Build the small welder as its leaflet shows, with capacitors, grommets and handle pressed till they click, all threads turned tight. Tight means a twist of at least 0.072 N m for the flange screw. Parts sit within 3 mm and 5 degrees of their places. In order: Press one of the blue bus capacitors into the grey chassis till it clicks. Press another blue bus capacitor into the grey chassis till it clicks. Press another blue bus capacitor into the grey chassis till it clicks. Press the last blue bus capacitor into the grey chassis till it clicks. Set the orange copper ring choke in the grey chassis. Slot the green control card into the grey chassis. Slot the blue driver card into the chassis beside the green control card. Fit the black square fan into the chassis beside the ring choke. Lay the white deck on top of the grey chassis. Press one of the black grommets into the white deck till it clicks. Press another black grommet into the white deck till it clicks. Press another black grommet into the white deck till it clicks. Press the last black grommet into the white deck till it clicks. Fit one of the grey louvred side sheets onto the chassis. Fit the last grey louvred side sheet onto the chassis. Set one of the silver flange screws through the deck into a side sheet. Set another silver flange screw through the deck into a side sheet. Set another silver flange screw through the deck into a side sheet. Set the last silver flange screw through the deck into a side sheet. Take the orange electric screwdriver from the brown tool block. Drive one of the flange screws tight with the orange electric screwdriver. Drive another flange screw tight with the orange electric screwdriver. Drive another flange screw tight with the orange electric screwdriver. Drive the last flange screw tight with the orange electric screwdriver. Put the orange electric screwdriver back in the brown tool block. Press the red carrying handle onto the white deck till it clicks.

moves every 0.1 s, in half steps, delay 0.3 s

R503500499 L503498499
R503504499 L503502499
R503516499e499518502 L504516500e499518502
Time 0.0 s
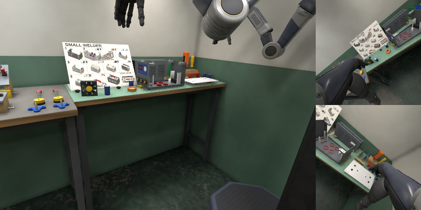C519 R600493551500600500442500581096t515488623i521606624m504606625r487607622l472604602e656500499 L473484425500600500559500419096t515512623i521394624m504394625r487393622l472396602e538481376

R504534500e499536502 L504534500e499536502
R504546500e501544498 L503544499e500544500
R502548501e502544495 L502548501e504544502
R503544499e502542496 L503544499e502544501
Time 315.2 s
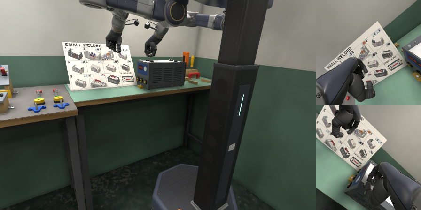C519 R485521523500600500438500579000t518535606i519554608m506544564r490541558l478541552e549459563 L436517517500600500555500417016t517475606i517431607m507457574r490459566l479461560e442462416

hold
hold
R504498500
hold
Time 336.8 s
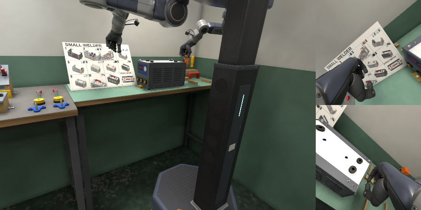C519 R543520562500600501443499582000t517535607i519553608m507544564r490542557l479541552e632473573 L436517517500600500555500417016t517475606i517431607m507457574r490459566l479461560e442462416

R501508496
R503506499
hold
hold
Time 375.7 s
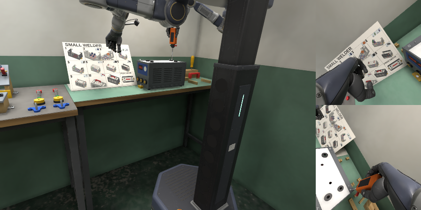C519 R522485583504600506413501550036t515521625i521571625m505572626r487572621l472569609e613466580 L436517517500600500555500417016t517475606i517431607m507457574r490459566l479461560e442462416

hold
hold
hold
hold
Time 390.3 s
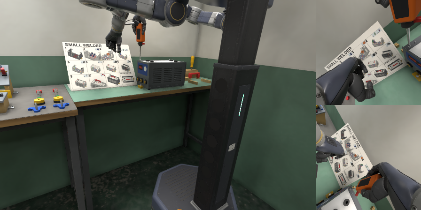C519 R466484546504600506412500547036t516521624i520572625m504572625r487571621l472569609e555454567 L436517517500600500555500417016t517475606i517431607m507457574r490459566l479461560e442462416

Rt502534489i500481495m501490497r500497499
hold
hold
hold
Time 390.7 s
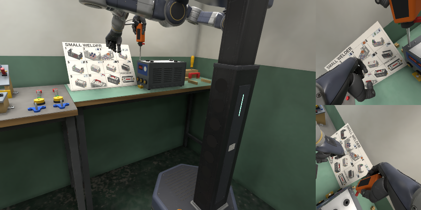C519 R466484546503600506412500547036t516521624i520572625m504572625r487571621l472569609e555454567 L436517517500600500555500417016t517475606i517431607m507457574r490459566l479461560e442462416

hold
hold
hold
R504506501
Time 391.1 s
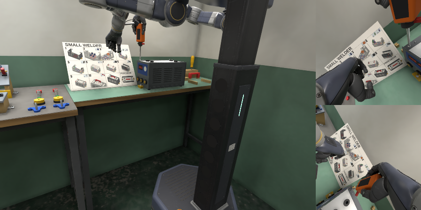C519 R466484546503600506412500547036t517521624i521572625m505572625r487571621l472569609e555454567 L436517517500600500555500417016t517475606i517431607m507457574r490459566l479461560e442462416

hold
hold
hold
hold
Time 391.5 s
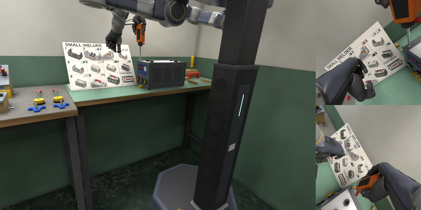C519 R466485546503600506412500547036t517521624i521572625m505572625r487571621l472569609e555454567 L436517517500600500555500417016t517475606i517431607m507457574r490459566l479461560e442462416

R504506500501502498500
hold
hold
hold
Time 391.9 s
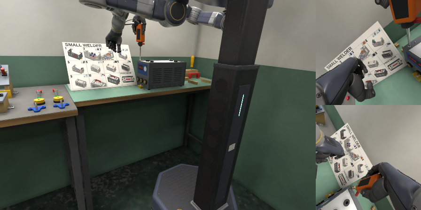C519 R466485546503600506412500547036t517521624i521572625m505572625r487571621l472569609e555454567 L436517517500600500555500417016t517475606i517431607m507457574r490459566l479461560e442462416

hold
hold
hold
hold
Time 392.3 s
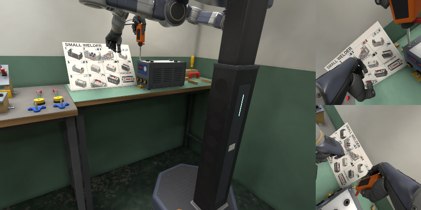C519 R466485546504600507412500548036t517521624i521572625m505572625r487571621l472569609e555454567 L436517517500600500555500417016t517475606i517431607m507457574r490459566l479461560e442462416

hold
hold
hold
hold
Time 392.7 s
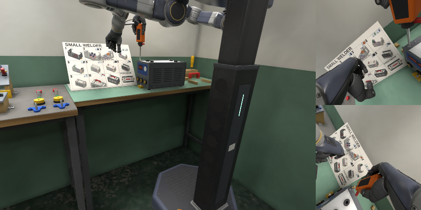C519 R466485546504600507412500548036t517521624i521572625m505572625r487571621l472569609e555454567 L436517517500600500555500417016t517475606i517431607m507457574r490459566l479461560e442462416

hold
R504506501500502500500
hold
hold
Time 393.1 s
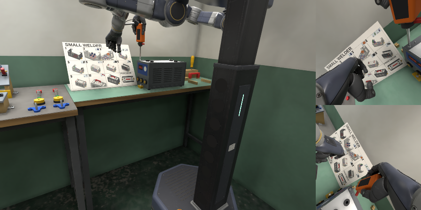C519 R466485546504600507412500548036t517521624i521572625m505572625r487571621l472569609e555454567 L436517517500600500555500417016t517475606i517431607m507457574r490459566l479461560e442462416

hold
hold
hold
hold
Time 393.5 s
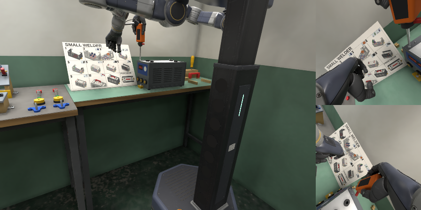C519 R466485546503600507413500549036t517521624i521572625m505572625r487571621l472569609e555454567 L436517517500600500555500417016t517475606i517431607m507457574r490459566l479461560e442462416

hold
hold
hold
hold
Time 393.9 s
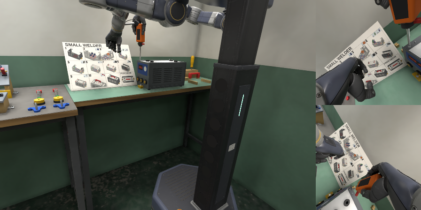C519 R466485546504600507413500549036t517521624i521572625m505572625r487571621l472569609e555454567 L436517517500600500555500417016t517475606i517431607m507457574r490459566l479461560e442462416

hold
hold
hold
hold
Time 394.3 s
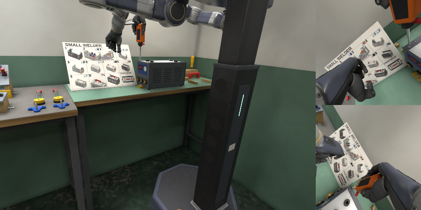C519 R466485546504600507413500549036t517521624i521572625m505572625r487571621l472569609e555454567 L436517517500600500555500417016t517475606i517431607m507457574r490459566l479461560e442462416

hold
hold
hold
R504504500500502500500
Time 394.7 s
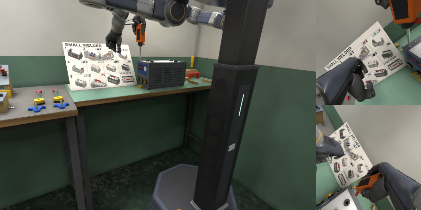C519 R466485546504600507413500549036t517521624i521572625m505572625r487571621l472569609e555454567 L436517517500600500555500417016t517475606i517431607m507457574r490459566l479461560e442462416

hold
hold
Re504498501
hold
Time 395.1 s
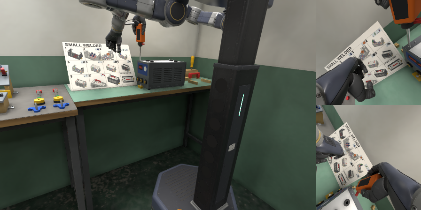C519 R466485546503600507413500549036t517521624i521572625m505572625r487571621l472569609e555454567 L436517517500600500555500417016t517475606i517431607m507457574r490459566l479461560e442462416

hold
hold
R504504501
hold
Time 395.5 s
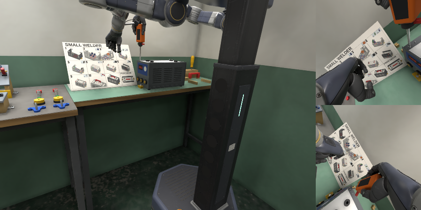C519 R466485546503600507413500549036t517521624i521572625m505572625r487571621l472569609e555454567 L436517517500600500555500417016t517475606i517431607m507457574r490459566l479461560e442462416

Rt502534488m500490497r500498500
hold
hold
hold
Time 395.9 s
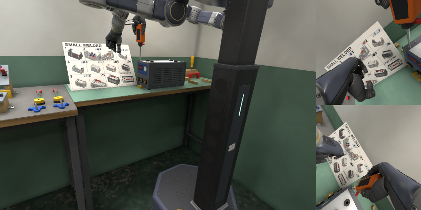C519 R466485546503600507413500549036t517521624i521572625m505572625r487571621l472569609e555454567 L436517517500600500555500417016t517475606i517431607m507457574r490459566l479461560e442462416

hold
hold
R504504500501502498500
hold
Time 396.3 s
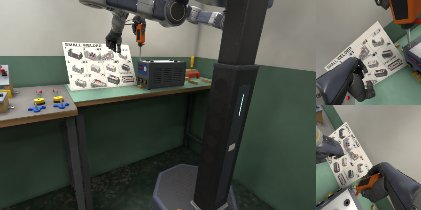C519 R466485546503600507413500549036t517522624i521572625m504572626r487572622l472569609e555454567 L436517517500600500555500417016t517475606i517431607m507457574r490459566l479461560e442462416

hold
R503498499500500500500
hold
R504498501
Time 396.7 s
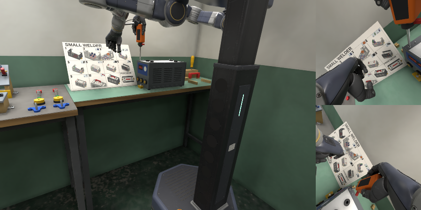C519 R466485546504600507413500550036t515522624i521572625m504572626r487572622l472569609e555454566 L436517517500600500555500417016t517475606i517431607m507457574r490459566l479461560e442462416

hold
hold
R504498501500504500500
R504498501500506500500t505533488m500489496r501495499
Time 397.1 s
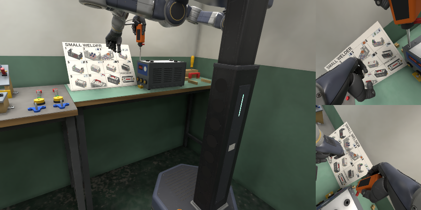C519 R466485546504600507413500549036t515522624i521572625m504573626r487573622l472569609e555454566 L436517517500600500555500417016t517475606i517431607m507457574r490459566l479461560e442462416

R504500501
R504502501
hold
R504502500
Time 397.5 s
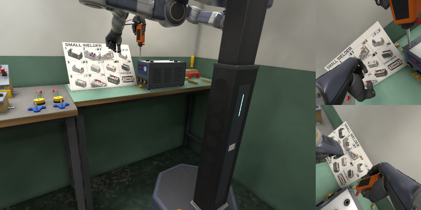C519 R466485546504600507414500551036t515521624i521572625m504573626r487573622l472569609e555454566 L436517517500600500555500417016t517475606i517431607m507457574r490459566l479461560e442462416

hold
hold
R504504500500502500500
Rt506533489r500496500
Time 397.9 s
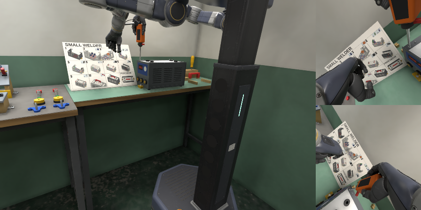C519 R466485546504600507414500551036t515521624i521572625m504572625r487572622l472569609e555454566 L436517517500600500555500417016t517475606i517431607m507457574r490459566l479461560e442462416

hold
hold
hold
hold
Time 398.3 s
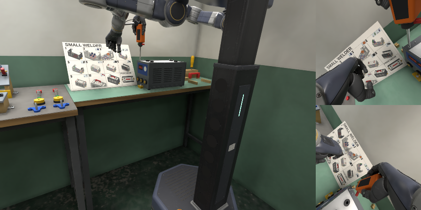C519 R466485546504600507414500551036t516521624i521572625m504572625r487572622l472569609e555454566 L436517517500600500555500417016t517475606i517431607m507457574r490459566l479461560e442462416

R503504499498502499500t504534488r500495499
hold
hold
hold
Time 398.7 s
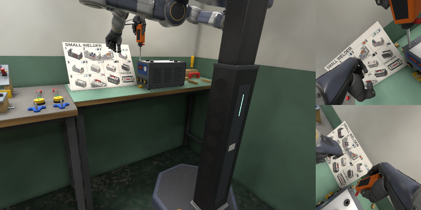C519 R466485546504600507414500551036t517521624i521572625m504572625r487572622l472569609e555454566 L436517517500600500555500417016t517475606i517431607m507457574r490459566l479461560e442462416

R504504500500504500500
hold
hold
hold
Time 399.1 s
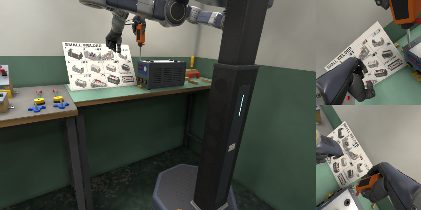C519 R466485546504600506414500551036t515521624i521572625m504572625r487572622l472569609e554454566 L436517517500600500555500417016t517475606i517431607m507457574r490459566l479461560e442462416

hold
hold
hold
hold
